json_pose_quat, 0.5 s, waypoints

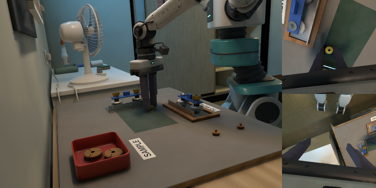R 372 8 353, 0 0 -100, 0 100 0, 128. L 406 410 34, 0 0 -100, 52 85 0, 30. Base. Camera 295 1189 273, 17 -95 -24, -98 -16 -8
{"right": {"position": [0.372, 0.008, 0.353], "rotation": [0.000, 0.000, 1.000, 0.001], "gripper": 0.128}, "left": {"position": [0.406, 0.410, 0.034], "rotation": [0.000, -0.270, -0.963, 0.002], "gripper": 0.030}, "base": [0.000, 0.000, 0.000]}

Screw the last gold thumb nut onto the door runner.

{"left": {"position": [0.406, 0.410, 0.052], "gripper": 0.000}}
